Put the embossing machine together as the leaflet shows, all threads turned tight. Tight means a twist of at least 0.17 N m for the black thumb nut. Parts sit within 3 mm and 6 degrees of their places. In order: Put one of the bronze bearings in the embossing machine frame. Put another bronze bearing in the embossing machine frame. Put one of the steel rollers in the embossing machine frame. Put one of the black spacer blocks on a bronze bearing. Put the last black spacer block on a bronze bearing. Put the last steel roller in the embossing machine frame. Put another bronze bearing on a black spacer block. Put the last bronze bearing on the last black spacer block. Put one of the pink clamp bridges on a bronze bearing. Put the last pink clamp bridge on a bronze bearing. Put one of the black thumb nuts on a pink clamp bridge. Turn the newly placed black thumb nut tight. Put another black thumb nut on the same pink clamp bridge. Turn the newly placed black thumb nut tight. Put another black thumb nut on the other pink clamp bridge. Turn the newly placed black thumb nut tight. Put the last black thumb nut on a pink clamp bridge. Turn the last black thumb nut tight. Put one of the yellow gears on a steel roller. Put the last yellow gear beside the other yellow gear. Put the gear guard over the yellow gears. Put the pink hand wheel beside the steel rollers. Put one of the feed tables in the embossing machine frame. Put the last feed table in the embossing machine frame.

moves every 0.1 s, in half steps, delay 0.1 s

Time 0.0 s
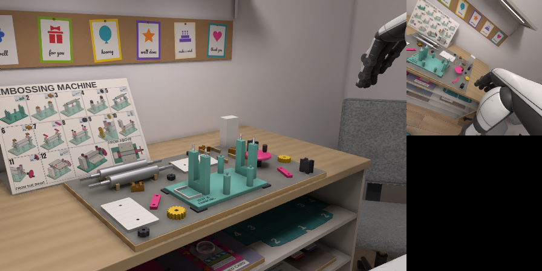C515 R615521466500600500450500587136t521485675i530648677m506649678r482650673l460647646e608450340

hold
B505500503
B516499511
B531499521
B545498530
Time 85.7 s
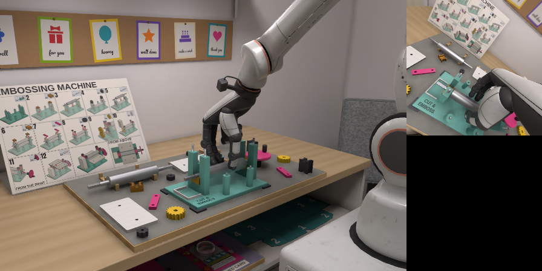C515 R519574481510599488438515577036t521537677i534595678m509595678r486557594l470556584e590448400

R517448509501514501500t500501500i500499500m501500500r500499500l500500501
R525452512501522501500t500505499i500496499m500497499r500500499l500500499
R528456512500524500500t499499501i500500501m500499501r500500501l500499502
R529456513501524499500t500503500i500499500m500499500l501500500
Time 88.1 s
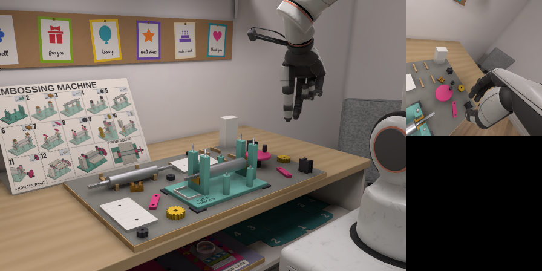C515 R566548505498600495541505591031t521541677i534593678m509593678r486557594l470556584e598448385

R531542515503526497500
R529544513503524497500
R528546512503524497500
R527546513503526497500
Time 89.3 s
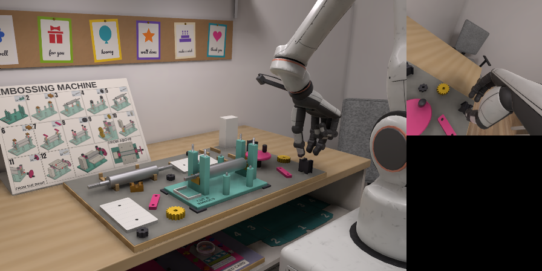C515 R582577513500600500581500559031t521541677i534593678m509593678r486557594l470556584e588449412

hold
R501498499
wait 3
R499500499
hold
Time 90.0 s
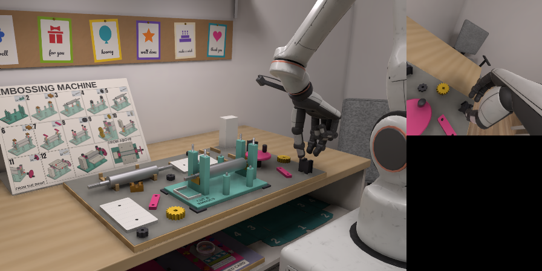C515 R582577513500600500581500559031t521541677i534593678m509593678r486557594l470556584e587449412

hold
R500502500
R501516499
R501530499
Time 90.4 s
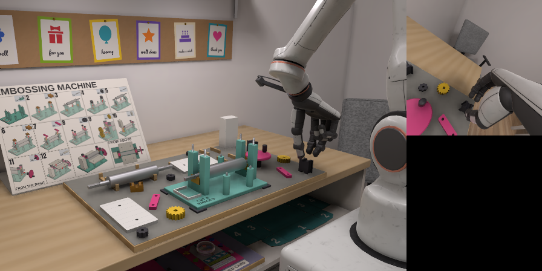C515 R582577513500600500581500559031t521541677i534593678m509593678r486557594l470556584e587449412

R501532499
R501526499
R500514500
hold
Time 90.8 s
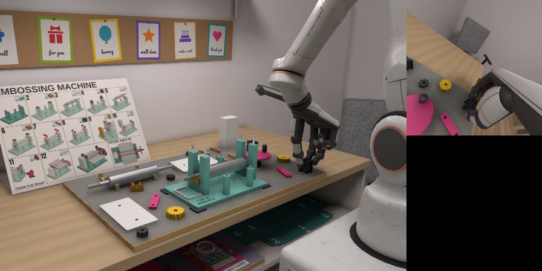C515 R582584513500600500581500559031t521541677i534593678m509593678r486557594l470556584e586450417

hold
Rt500503500i500497500m500497500
Rt500505500i500495500m500495500
Rt500505500i500495500m500495500
Rt500504500i500494500m500494500
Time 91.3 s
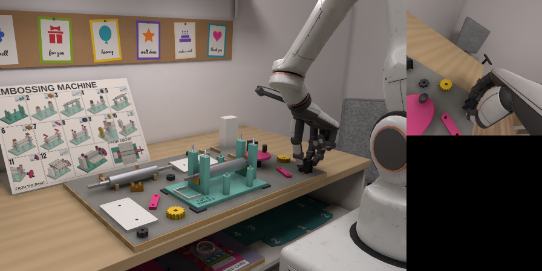C515 R582584513500600500581500559026t522543677i534590678m509590678r486557594l470556584e586451417

Rt500504500i500494500m500494500
Rt500501500i500499500m500499500
Rt501508498i499498499m500498498r500500499l500500499
Rt501516495i499495497m500495496r500500496l500500496
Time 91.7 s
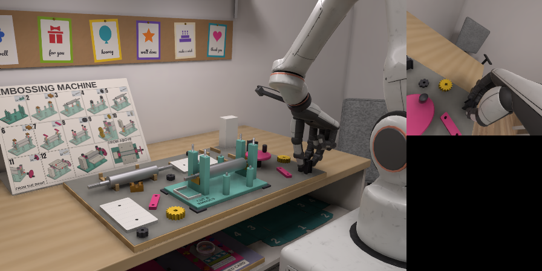C515 R582584513500600500581500559020t521544677i534586679m509586679r486557594l470556584e586451417

Rt502520494i499491497m499491496l501500496
Rt501518494i499491497r500500496l501501496
Ri498490497r500500496l501501496
Rr500500496
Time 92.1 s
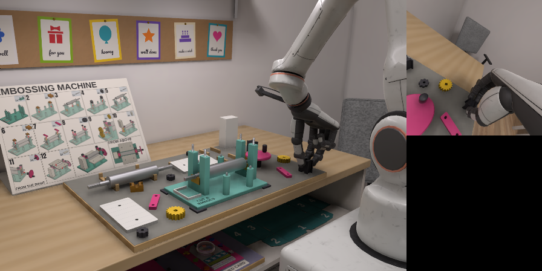C515 R582584513500600500581500559018t522547676i534586678m509586678r486557590l470556580e586451417

Rr500501496l500501497
R501494499r500501496l500501497
R501474499
R501450499r500501496l500501497
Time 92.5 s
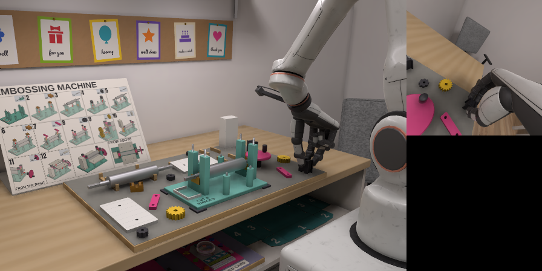C515 R582584513500600500581500559018t521547676i533586678m508586678r486557585l470558576e586450417

R500426500
R499410499500498500500
R497402497r499502498l500501499
R490402496497498500500
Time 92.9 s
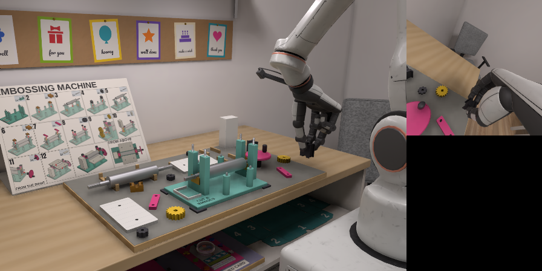C515 R582569513500600501580499560018t521547676i533586678m508586678r486558581l469559573e589448407

R468414487497498500500
R444426479500496500500r500502499
R424448473
R412468468497498500500
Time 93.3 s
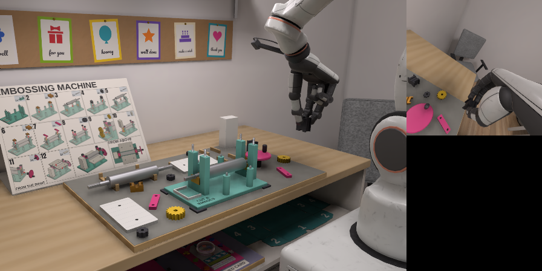C515 R575550510500600501579499561018t521547676i533586678m508586678r486560580l469560573e592448398

R406486466497498500500
R406496466
R405502464499496501500
R405508464
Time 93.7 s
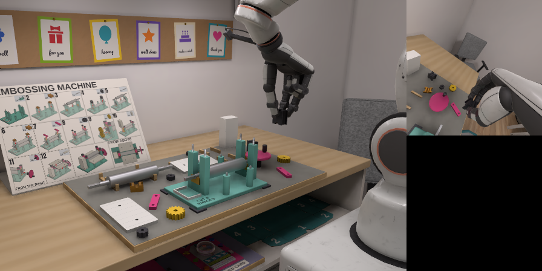C515 R556545503502600501579498562018t521547676i533586678m508586678r486561579l469560572e591448399

R413518467
R428530474497498503500
R458540485
R486544494
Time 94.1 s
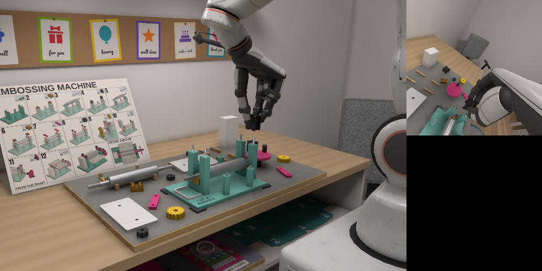C515 R537549496502600501578498563018t521547676i533586678m508586678r486561579l469560572e584448404

R501530499499498501500
hold
hold
hold
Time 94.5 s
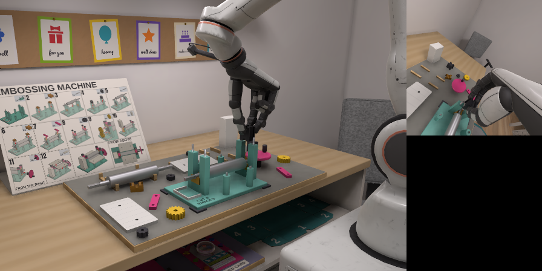C515 R535555495501600500577499564018t521547676i533586678m508586678r486561579l469560572e582449406

hold
R500500500503498500500
R500502500
R500506497503498500500
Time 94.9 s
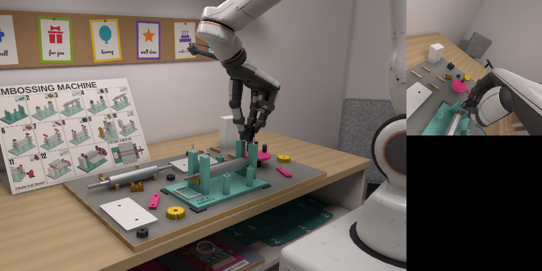C515 R535555495501600501576499565018t521547676i533586678m508586678r486561579l469560572e582449406

R501506499
R501506499
R500506500
R500508500
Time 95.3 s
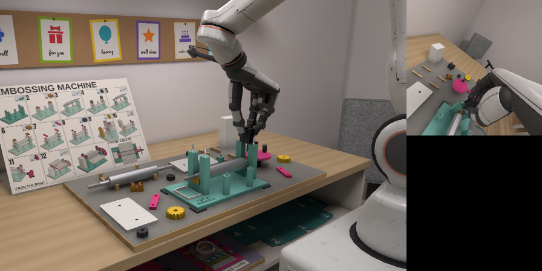C515 R535557495501600502576498565018t521547676i533586678m508586678r486561579l469560572e582449406

R503506500
hold
R501502499
hold
